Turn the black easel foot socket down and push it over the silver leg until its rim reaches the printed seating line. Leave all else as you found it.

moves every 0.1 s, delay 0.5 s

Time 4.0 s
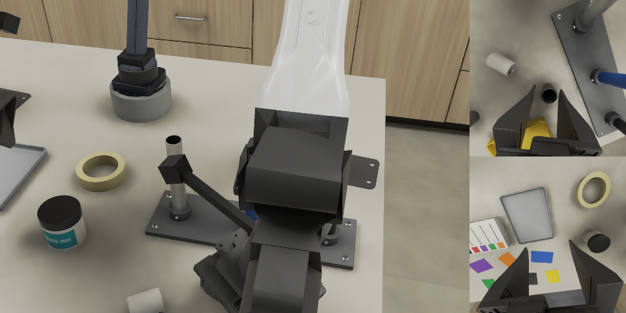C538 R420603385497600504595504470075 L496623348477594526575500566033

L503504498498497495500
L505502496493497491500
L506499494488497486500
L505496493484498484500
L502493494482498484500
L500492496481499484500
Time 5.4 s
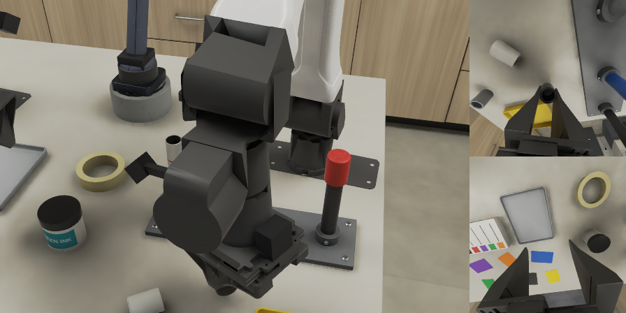C538 R420603385497600504595504470075 L497620345509599493571499570025

L496502500483500487500
L496506502485501487500
L496511504488502487500
L498512507493503489500
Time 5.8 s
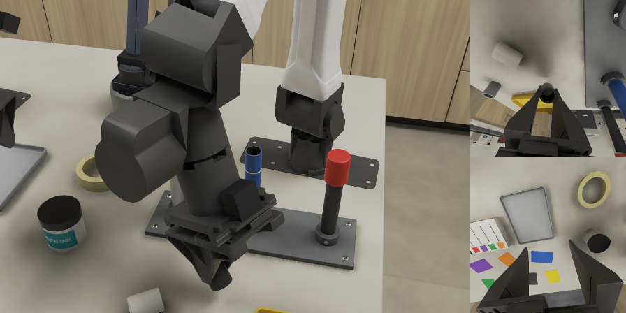C538 R420603385497600504595504470075 L496619345527592473571500571025

L499511507497503492515
L501507506
hold
hold
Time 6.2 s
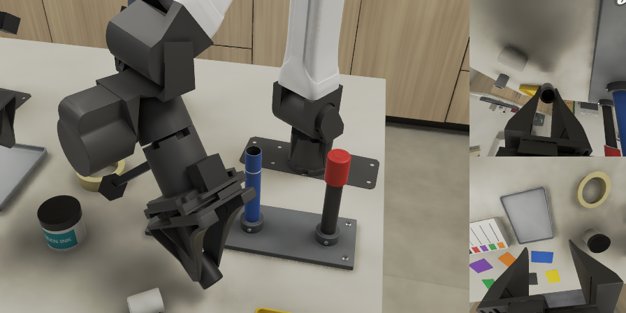C538 R420603385497600504595504470075 L493620345541579454572504570025

L503503502
L501505504503501499500
L499506506507503501500
L497505509512503506500
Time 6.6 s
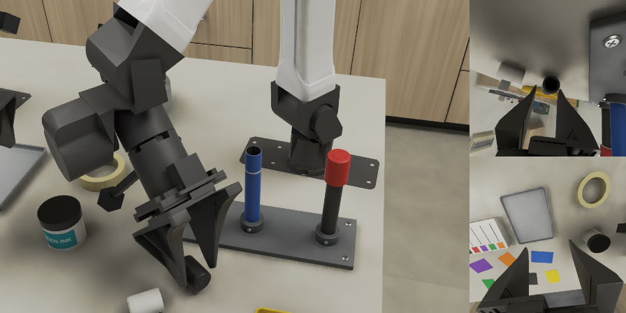C538 R420603385497600504595504470075 L492623347546572447574502567040

L496503509516503510500
L497499506517501514500
L496496504516501516500
L495494502516500517500
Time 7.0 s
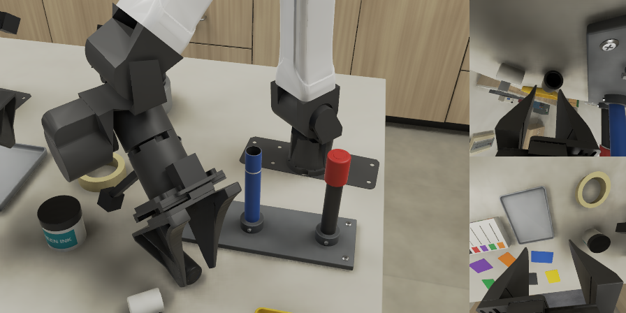C538 R420603385497600504595504470075 L492623347546572448574501567040

L494493501516500518500
L494493499515500518500
L495493499515500517500
L495493499514500517500
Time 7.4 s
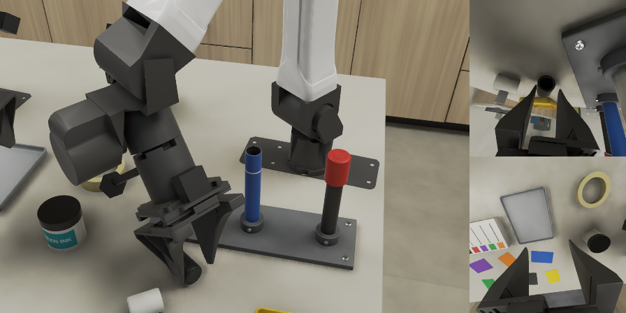C538 R420603385497600504595504470075 L491625351537584461576496564040

L496494499515500516500
L497498500516500516500
L498500501517500515500
L499501500516499514500
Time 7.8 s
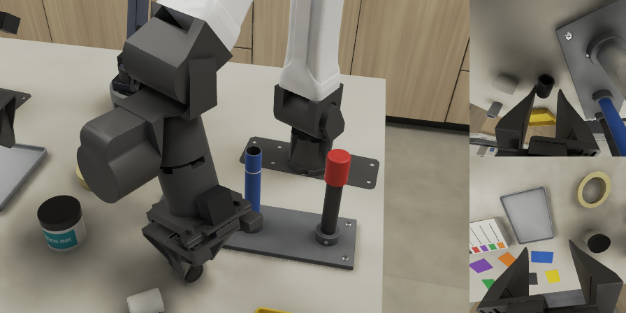C538 R420603385497600504595504470075 L490624352518597482577497564040

L501501498515499512500
L502502495511498509500
L503504494507498505500
hold
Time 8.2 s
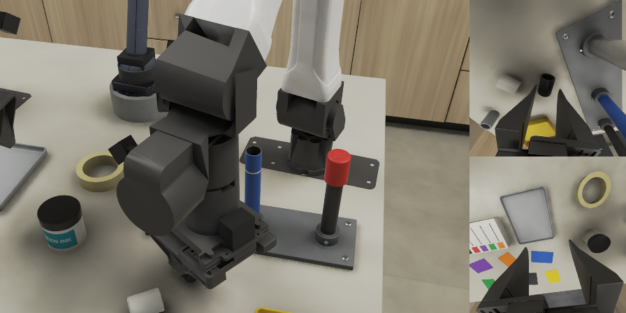C538 R420603385497600504595504470075 L489622353498600501576501564040

L500501497502499501500
hold
hold
hold
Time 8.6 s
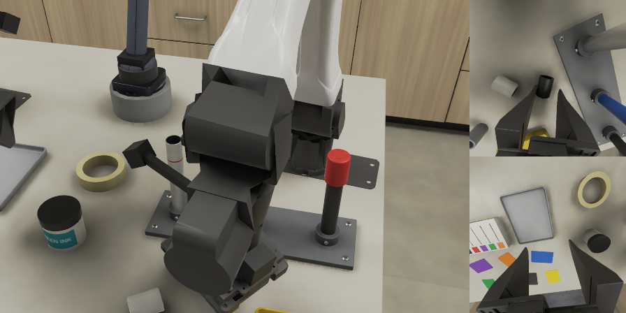C538 R420603385497600504595504470075 L489623353483597519575501566040

hold
hold
L498501500501501501500
L495501501
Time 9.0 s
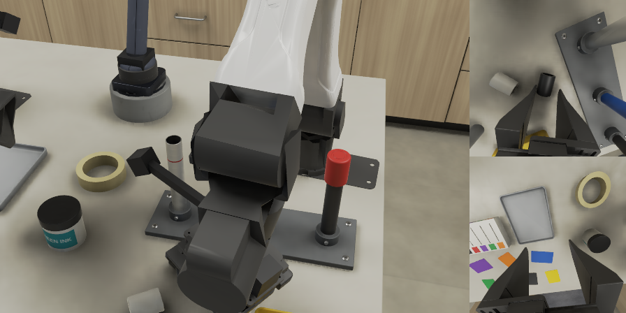C538 R420603385497600504595504470075 L489624352481596521574500567040

L491502503500502501500
L488503505500503500500
L488504506501504500500
L491504506
hold
L496502501500500501500
hold
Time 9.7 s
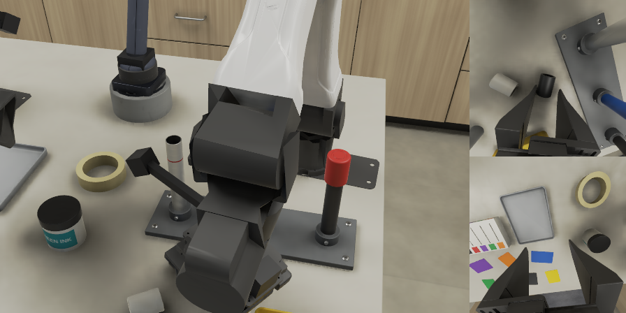C538 R420603385497600504595504470075 L488624352481596522575500566040

L498502501501500500460
L498502502501500500500
hold
hold
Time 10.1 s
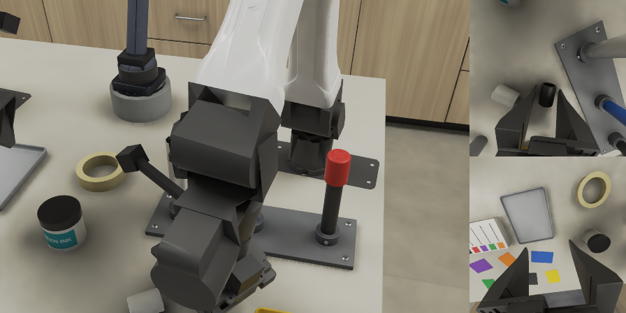C538 R420603385497600504595504470075 L486625354482596522577500563040

L499501501
hold
hold
L501502501500500498500
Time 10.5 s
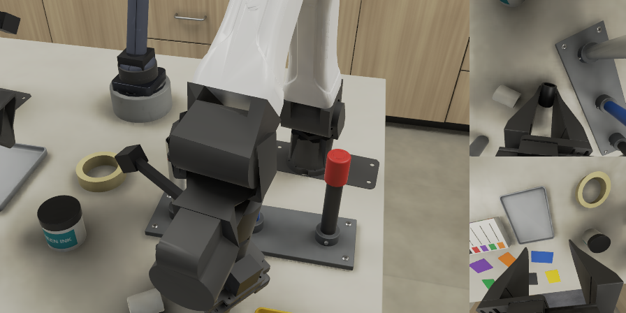C538 R420603385497600504595504470075 L485625354482596522577500563025

L504501501499501496500
L507496501496503492500
L510490501491506489500
L510482501487509487500
L507475500484510489500
L504471501483511490500
L502469501482511491500
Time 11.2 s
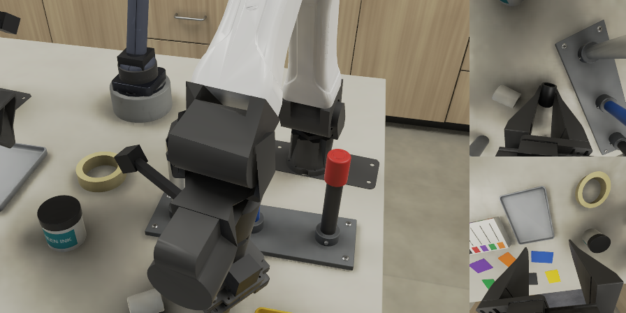C538 R420603385497600504595504470075 L485625354483596522578499563025

L502469503482512491500
L502470505482512492500
L502470506481511493500
L501469506481511494500
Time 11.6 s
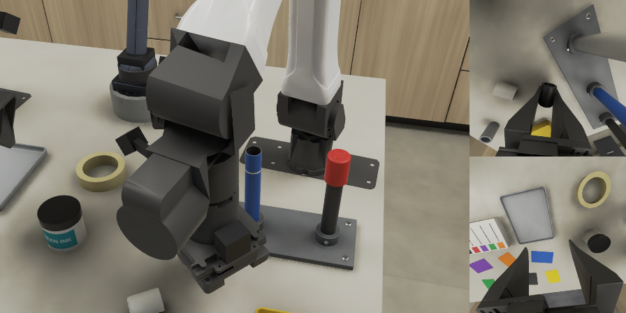C538 R420603385497600504595504470075 L489620355500600508584496554025

L500469506481511494500
L499470507481511494500
L497470507480511496500
L496470508480511497500
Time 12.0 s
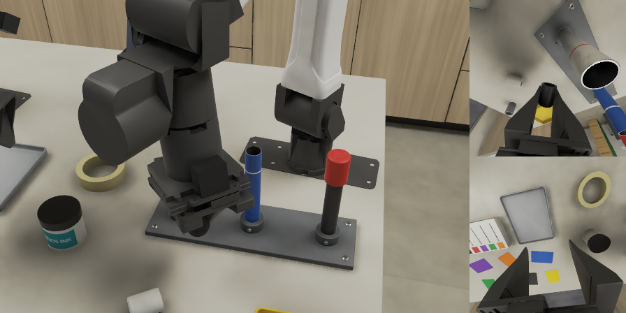C538 R420603385497600504595504470075 L490610357511598485591496540025

L496470508480511498500
L496472509480511498500
L495473510479511500500
L494475510479511501500
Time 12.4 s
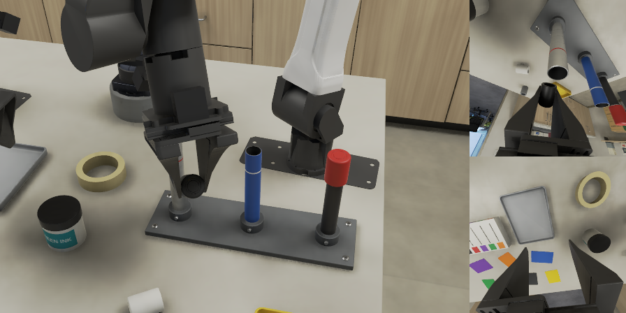C538 R420603385497600504595504470075 L490601359514592464596496529025

L494479511480511501500
L495484512481510500500
L496487512481511500500
L495489511480511502500
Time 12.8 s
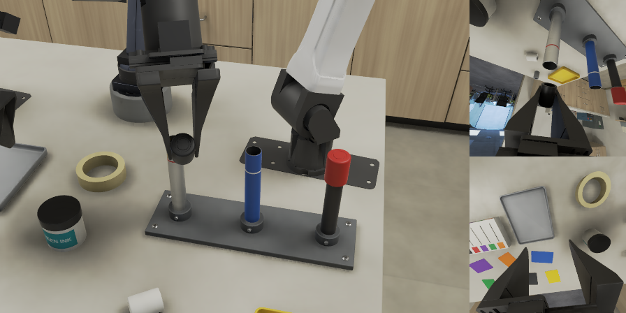C538 R420603385497600504595504470075 L488591363510578438599498512025

L495492511480512503500
L495496511481512503500
L497502510483512502500
L499506508485511502500
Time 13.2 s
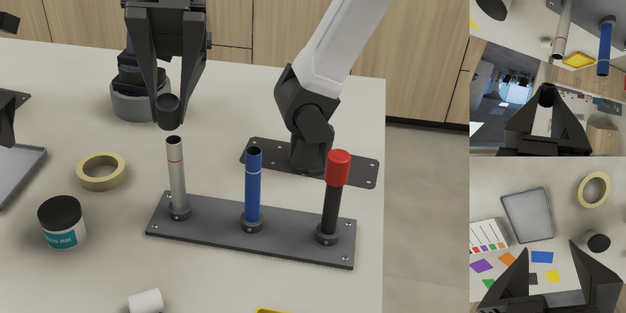C538 R420603385497600504595504470075 L484583367497560420600501497025

L502509506490508502500
L504509503494505501500
L503507501497503501500
L502503500
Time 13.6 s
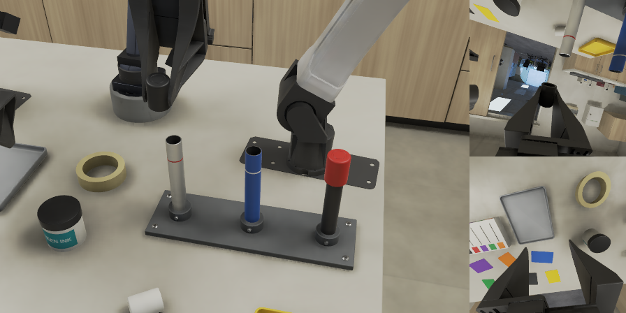C538 R420603385497600504595504470075 L481581371481539410598502480025

hold
hold
hold
hold
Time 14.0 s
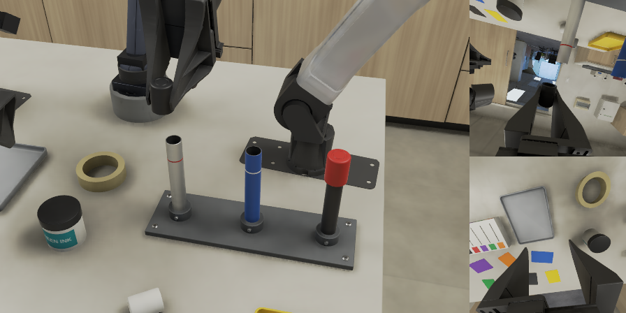C538 R420603385497600504595504470075 L482584373471529409595499470025

hold
L503505497499499499500
L505510496499499497500
L506515495499500496500
L505516494499500496500
L504514496
L502510498
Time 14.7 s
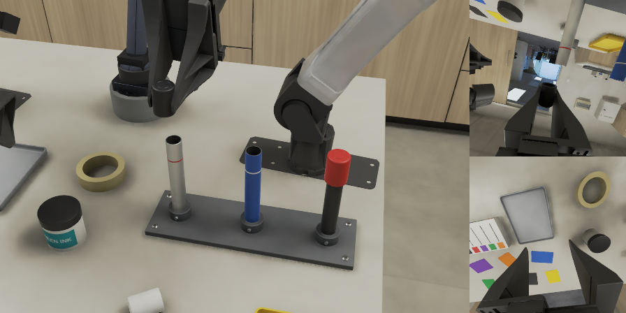C538 R420603385497600504595504470075 L482585373471529409595500469025

L501507499
hold
hold
hold
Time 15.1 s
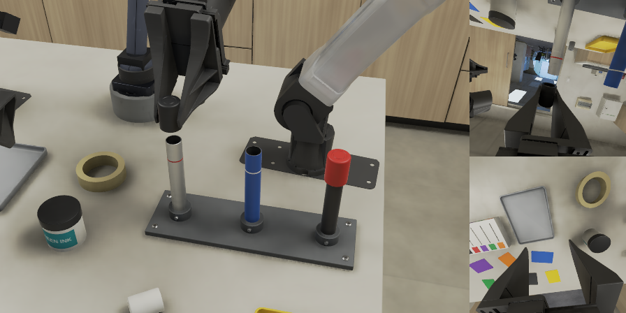C538 R420603385497600504595504470075 L484589372472529408595495470025

L501502500
hold
hold
L501505499
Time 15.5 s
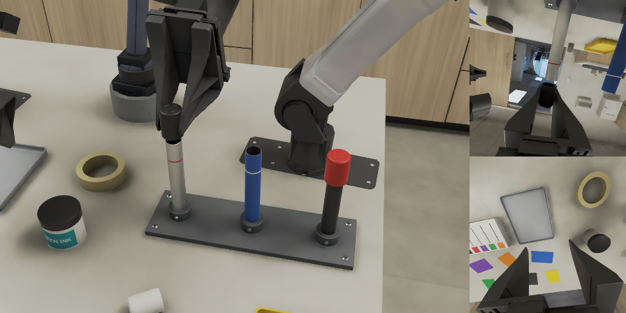C538 R420603385497600504595504470075 L484591372472529408595495469025

L501508499
L501510499501500499500
L502511500501500498500
L502512501502500498500
L503515502503501497500
L504518502503501495500
L504520503504501494500
L504520503
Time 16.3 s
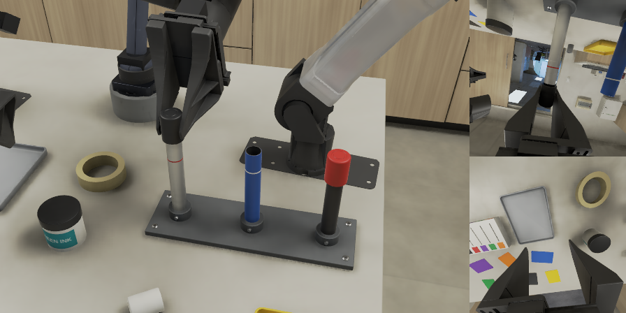C538 R420603385497600504595504470075 L484593371472529408595495470025

L504520503
hold
hold
hold
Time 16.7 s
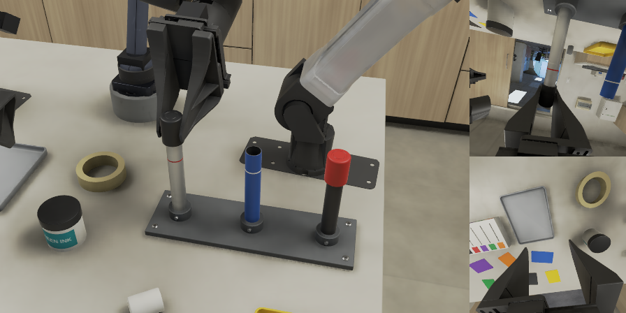C538 R420603385497600504595504470075 L484593371472529409595495470025

hold
hold
L506523507507503492500
L508526510509505490500
L508528510509505489500
L509528509509504488500
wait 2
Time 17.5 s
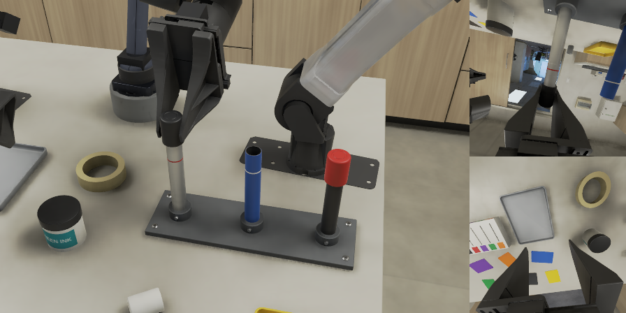C538 R420603385497600504595504470075 L484594371473529408595494470025

hold
hold
hold
L504511505504502495500
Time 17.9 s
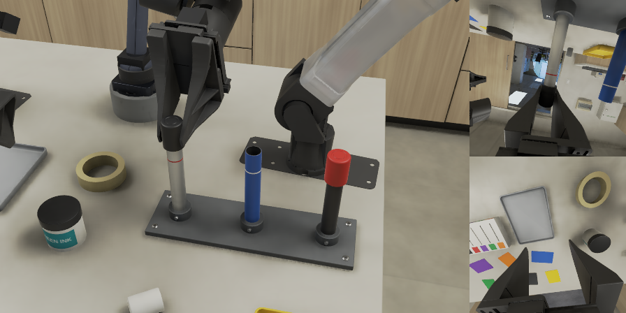C538 R420603385497600504595504470075 L484596372472531409595494469025

L501502501501500499519
L500500501501500499500
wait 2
L500500501501500500508
L499501502503501500500
L499502503505502499500
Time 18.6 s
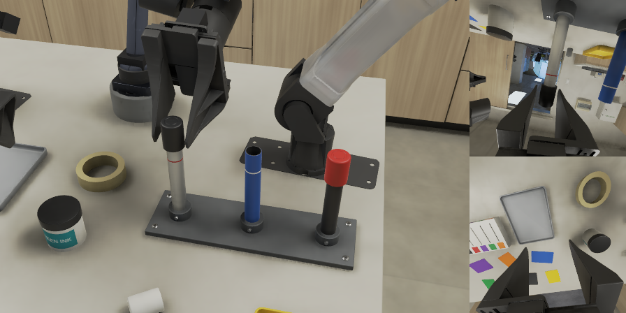C538 R420603385497600504595504470075 L484595372472530409595495469038

L499503505511503498500
L499501506516502497500
L498496507520502497500
L498491507520502497500
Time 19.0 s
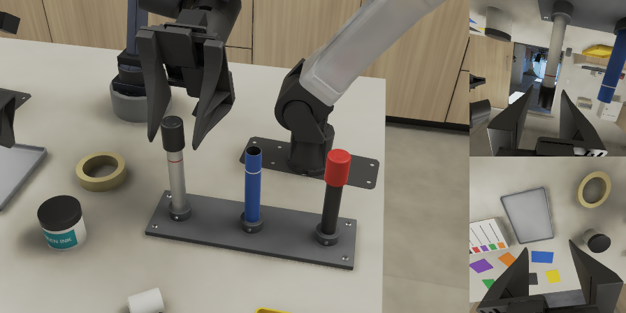C538 R420603385497600504595504470075 L484596372473530409595494469052

L498488506520501497500
L499488505520500496500
L499489504520500495500
L500490504520501494500
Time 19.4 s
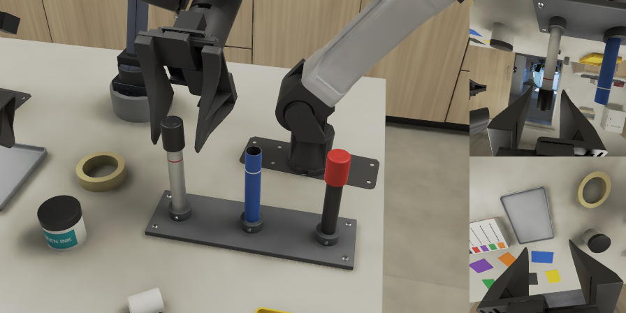C538 R420603385497600504595504470075 L485598373473542413594493467052

L500491504520501494500
L500491503520500494500
L500492502520500494500
L499492502519500494500
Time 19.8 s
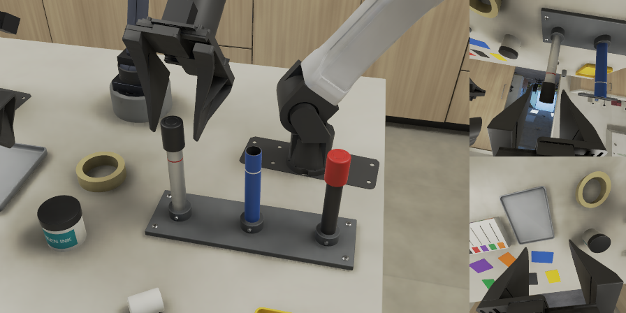C538 R420603385497600504595504470075 L485595375476567429594498466052

L499492502519500494500
L499493502519499494500
L499494499518499495500
L498496496516498496500
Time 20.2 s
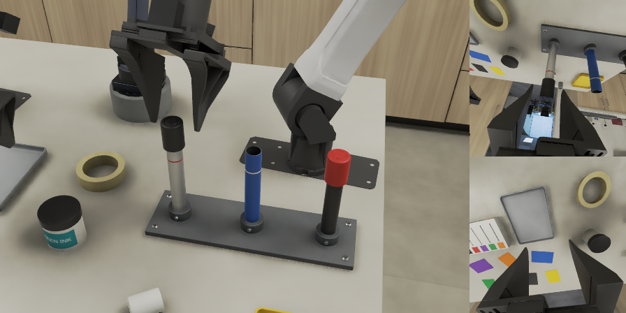C538 R420603385497600504595504470075 L485592377482584449594499466052

L497497493511498497500
L496498492506498498500
L497498495503499499500
hold
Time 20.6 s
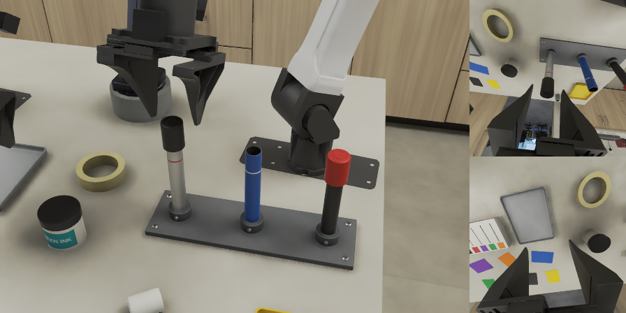C538 R420603385497600504595504470075 L485590377490595471594500467052

hold
hold
hold
hold
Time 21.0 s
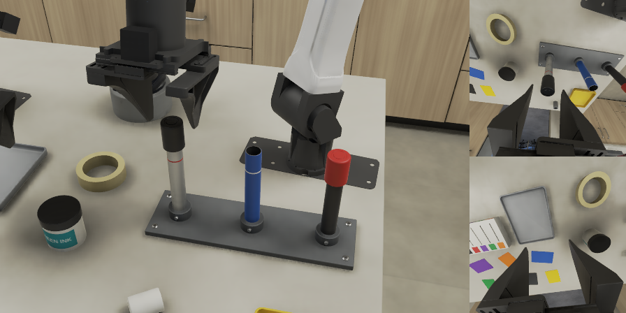C538 R420603385497600504595504470075 L484589375494598482595500470052

L499500499501500503491
L499502499502500506483
L499503499502500508500
L501504501502501507500
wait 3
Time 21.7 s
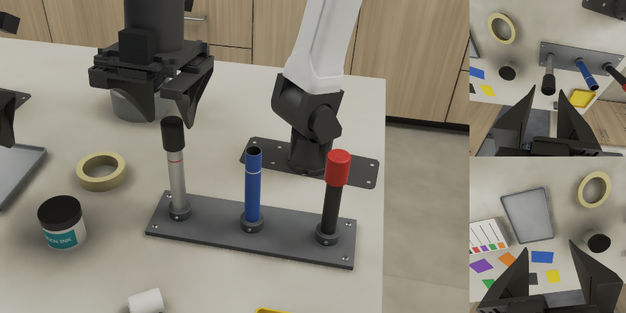C538 R420603385497600504595504470075 L484589375494598483595501470043

L500501500500500501465
hold
hold
hold
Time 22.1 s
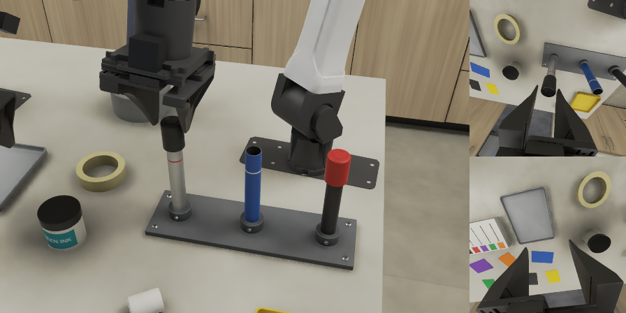C538 R420603385497600504595504470075 L483590375486598486595509470035

hold
hold
L503507502502501499500
L506514503503501496500
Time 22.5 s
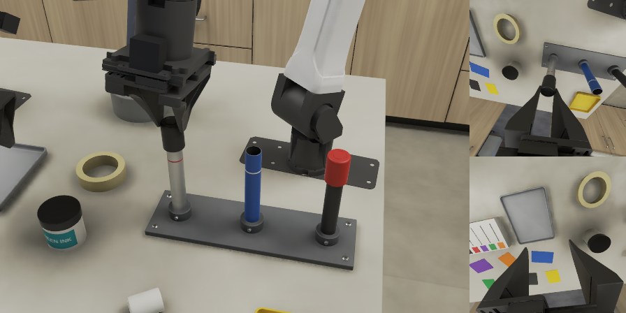C538 R420603385497600504595504470075 L484590375486598486595509470025

L510520505504500493500
L515525507505500490500
L518526508506500488500
L521527509507500486500
L523529510508500484500
L525532511509501483500
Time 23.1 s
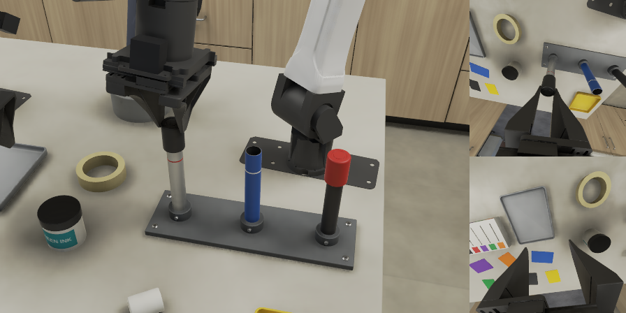C538 R420603385497600504595504470075 L484591375487598486595509470025

L527533511
L527533512508501483500
L528534512509501482500
L529535513510501481500
L530537513510501480500
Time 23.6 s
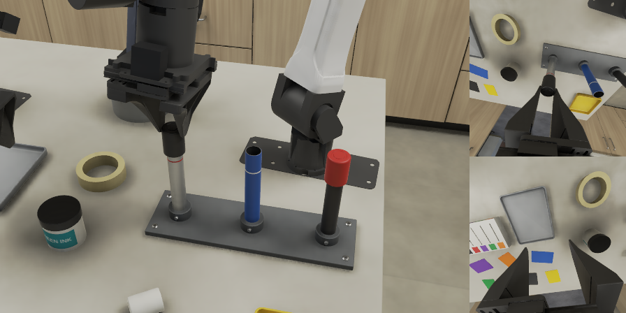C538 R420603385497600504595504470075 L484593375488598486595507470025

L531539514
L533541514510501479500
L534543514511501478500
L535544515512501476500
L537545516
hold
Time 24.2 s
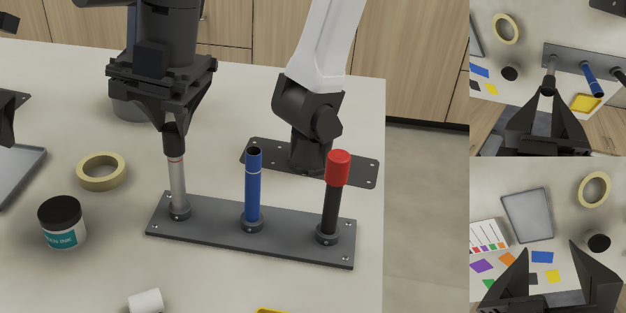C538 R420603385497600504595504470075 L484594375488598486595508470025

L537545516513501475500
hold
R500500500500500500500 L500497500500500500500
hold
hold
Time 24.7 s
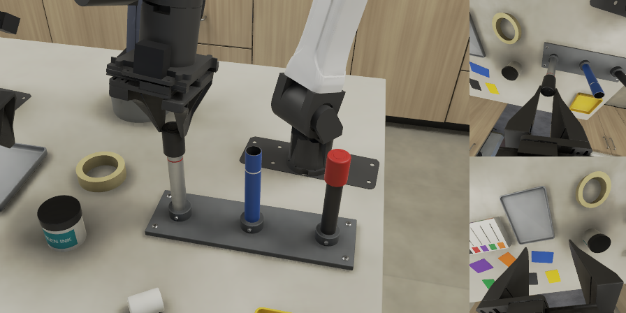C538 R420603385497600504595504470075 L484594375487598485595508470025

hold
hold
L498491498499500501500
L494482497498500504500
L493480496
L493480496
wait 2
